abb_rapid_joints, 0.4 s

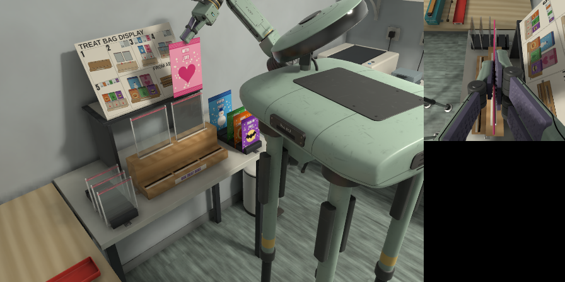R joints 41 118 -50 63 -30 102 -40, 647 134 531, -17 77 -62, 98 21 0, 1. Torso joints 610. Base. Camera -517 619 862, 77 -37 -53, -46 -88 -6
MoveAbsJ [40.7,118.3,-50.0,62.9,-30.4,101.9,-39.6], vmax, fine, tool0;
g_MoveTo 1.1;
Set_torso [609.9];
Set_base [0.0,0.0,0.0];

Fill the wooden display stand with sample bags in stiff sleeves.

MoveAbsJ [40.0,116.2,-48.7,65.4,-32.8,100.4,-38.3], vmax, fine, tool0;
g_MoveTo 0.3;
